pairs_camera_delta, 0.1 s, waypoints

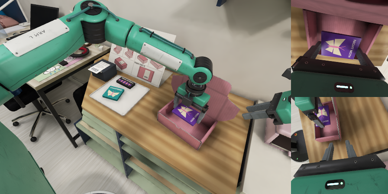R 362 54 514, -48 26 84, 69 -49 54, 36. L 175 65 618, -2 72 70, 71 50 -50, 104. Base. Camera 575, 1 -72 -70

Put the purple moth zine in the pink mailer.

R: position x=+1 y=+1 z=+0 | L: position x=+4 y=+9 z=+14 rotation rx=+0.0 ry=+0.2 rz=+0.2 grip=-10 | base forward=+0 left=+0 turn_left=+0.0
